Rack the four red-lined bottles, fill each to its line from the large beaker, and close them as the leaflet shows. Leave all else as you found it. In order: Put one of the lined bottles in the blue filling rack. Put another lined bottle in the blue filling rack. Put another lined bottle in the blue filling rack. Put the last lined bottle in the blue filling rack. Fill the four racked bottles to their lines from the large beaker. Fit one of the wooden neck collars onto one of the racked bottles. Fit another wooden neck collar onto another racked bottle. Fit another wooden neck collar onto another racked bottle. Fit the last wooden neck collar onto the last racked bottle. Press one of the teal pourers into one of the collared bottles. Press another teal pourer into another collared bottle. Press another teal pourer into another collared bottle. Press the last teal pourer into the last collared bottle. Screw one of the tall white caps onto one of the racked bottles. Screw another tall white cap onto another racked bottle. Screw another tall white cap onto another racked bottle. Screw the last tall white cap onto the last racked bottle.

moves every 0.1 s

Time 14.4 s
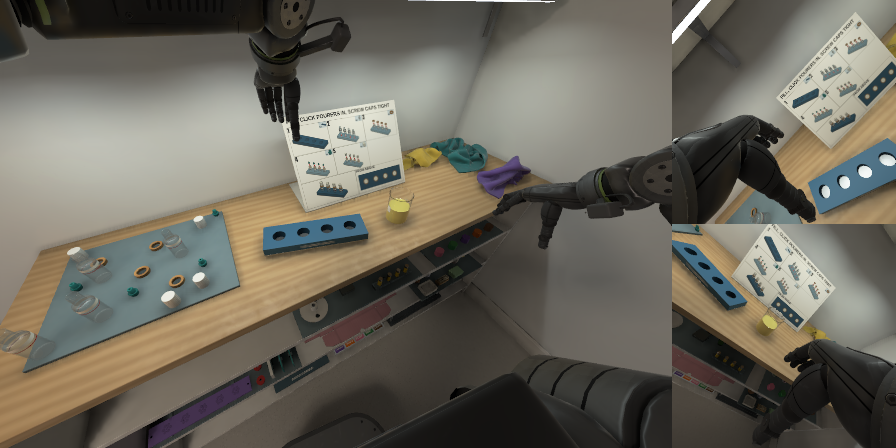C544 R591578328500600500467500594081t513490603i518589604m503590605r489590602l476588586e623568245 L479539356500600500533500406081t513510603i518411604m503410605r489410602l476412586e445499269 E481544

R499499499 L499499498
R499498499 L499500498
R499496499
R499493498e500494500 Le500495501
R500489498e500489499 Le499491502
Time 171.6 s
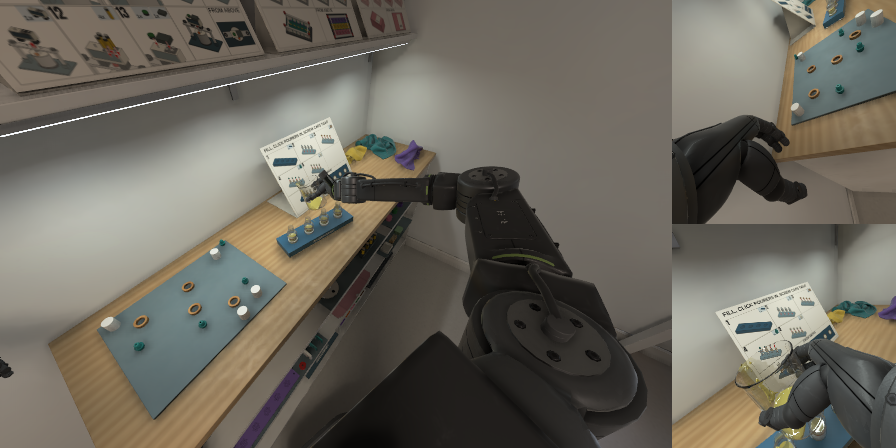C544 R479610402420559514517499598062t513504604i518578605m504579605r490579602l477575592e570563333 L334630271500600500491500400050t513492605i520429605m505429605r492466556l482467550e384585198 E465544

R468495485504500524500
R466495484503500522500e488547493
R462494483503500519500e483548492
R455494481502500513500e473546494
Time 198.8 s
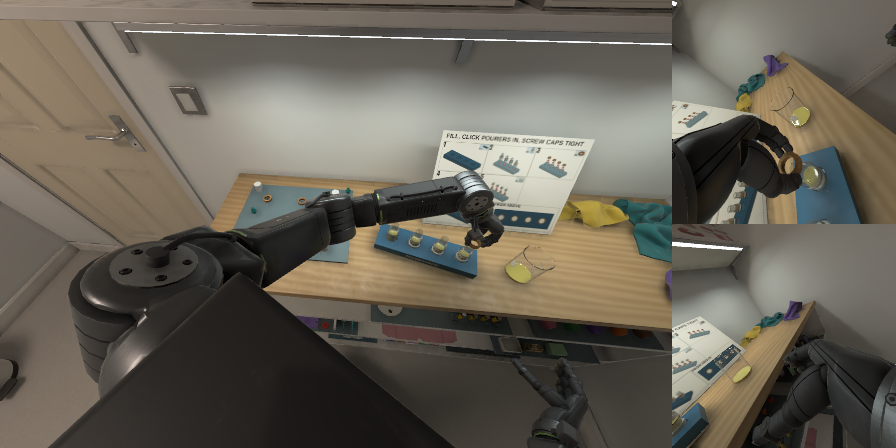C553 R607638263502534594600500498081t513490603i518589604m504590605r489590602l476588586e555610155 L594626331500600500400500497027t513481604i520443605m506441605r491464547l481465543e497588321 E536552

hold
hold
hold
hold
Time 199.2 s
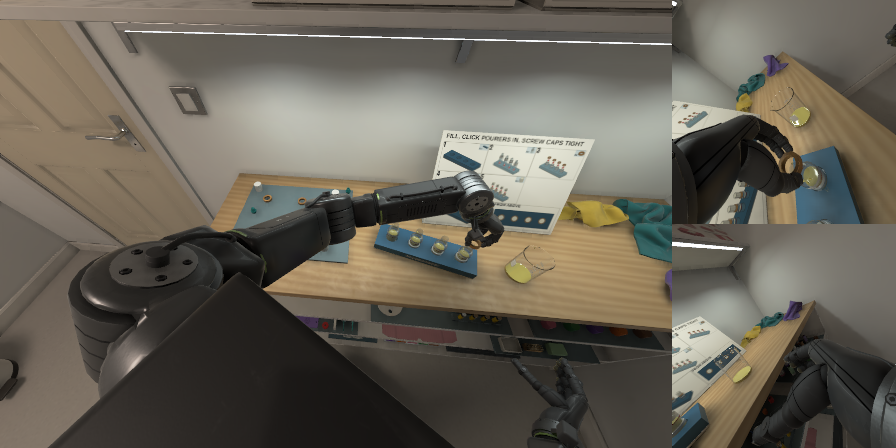C553 R607638263502534594600500498081t513490603i518589604m504590605r489590602l476588586e555610155 L594626331500600500400500497027t514481605i520443605m506441605r491464548l481465543e497588321 E536552

L499502500
L499504501t499491498
L498506501
L498507500
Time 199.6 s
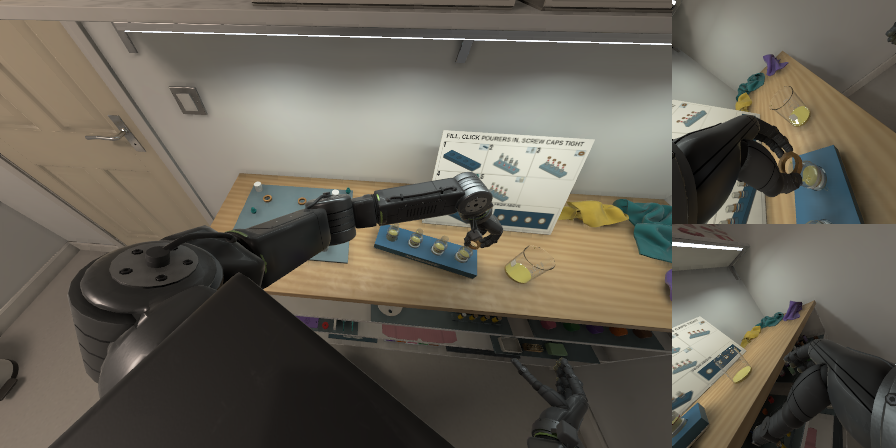C553 R607638263502534594600500498081t513490603i518589604m504590605r489590602l476588586e555610155 L594627332500600500400500497026t513481605i520443605m506441605r491464548l481465543e497588321 E536552

L498507500
L498508500
L499507500
L499507500
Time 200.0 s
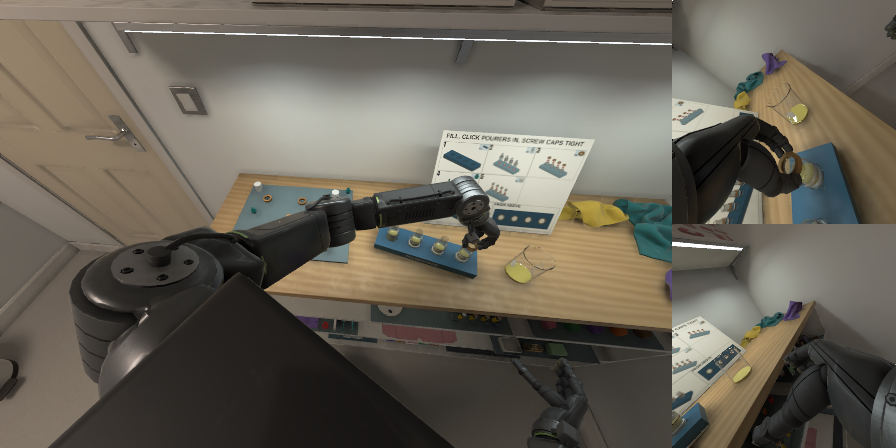C553 R607638263502534594600500498081t513490603i518589604m504590605r489590602l476588586e555610155 L594630332500600500400500497026t513481605i520443605m506441605r491464548l481465543e497589320 E536552

L499507500
L499507500
L498508499
L498508499
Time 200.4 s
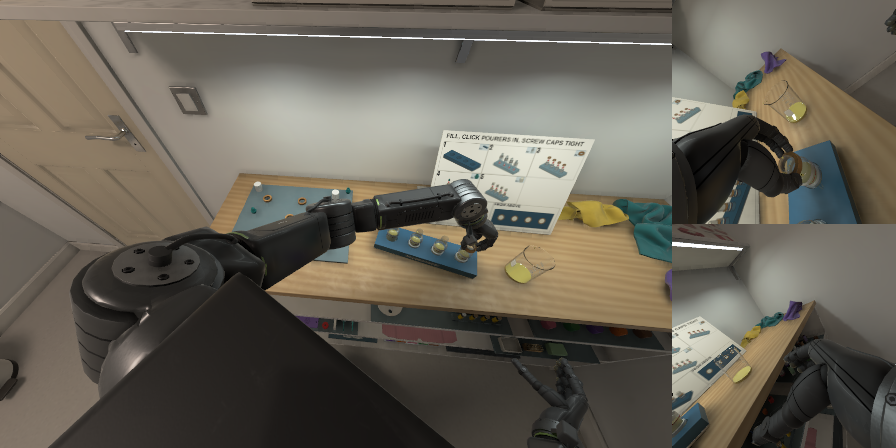C553 R607638263502534594600500498081t513490603i518589604m504590605r489590602l476588586e555610155 L594632332500600500400500497026t513481605i520443605m506441605r491464548l481465543e497590320 E536552

L498508499
hold
hold
hold
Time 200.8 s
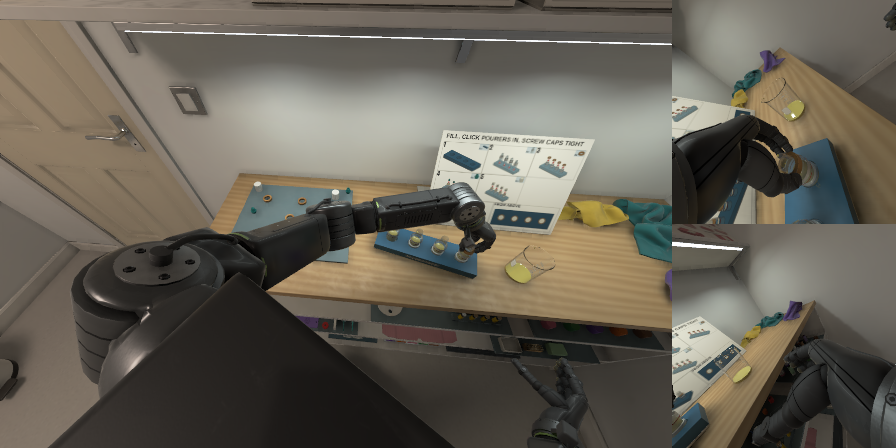C553 R607638263502534594600500498081t513490603i518589604m504590605r489590602l476588586e555610155 L594634332500600500400500497026t513481605i520443605m506441605r491464548l481465543e497591319 E536552

hold
hold
hold
Lt501492498
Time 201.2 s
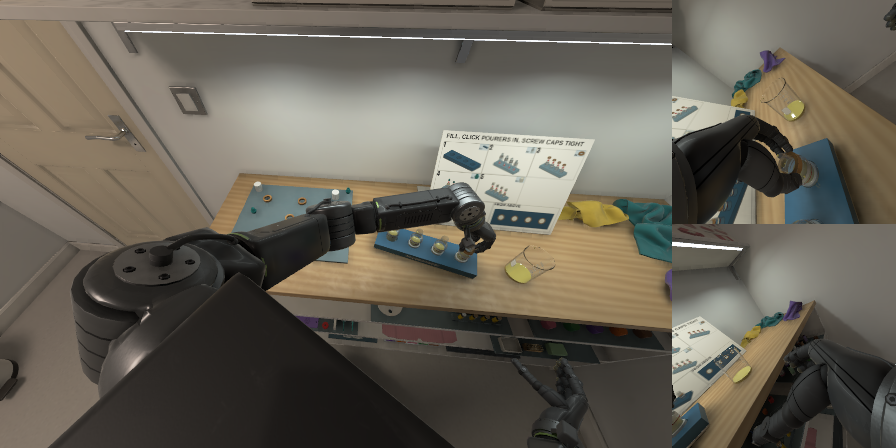C553 R607638263502534594600500498081t513490603i518589604m504590605r489590602l476588586e555610155 L594634332500600500400500497027t513481605i520443605m506441605r491464548l481465543e497591319 E536552

hold
hold
hold
hold
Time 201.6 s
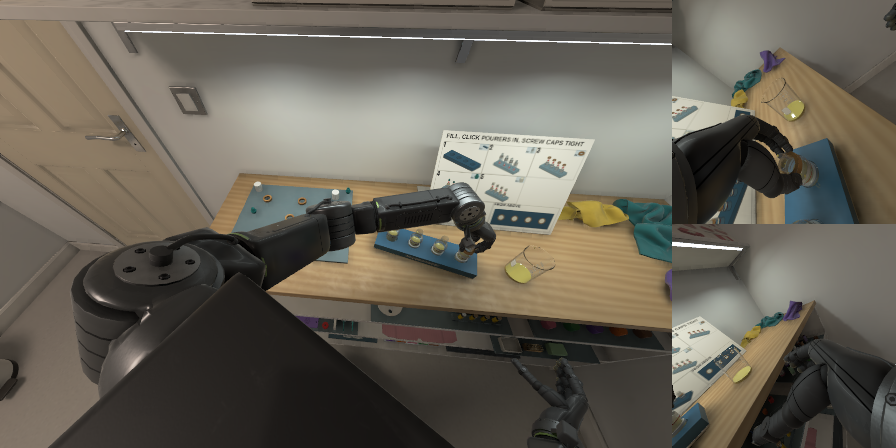C553 R607638263502534594600500498081t513490603i518589604m504590605r489590602l476588586e555610155 L594634332500600500400500497027t513481604i520443605m506441605r491464548l481465543e497591319 E536552

hold
hold
hold
hold
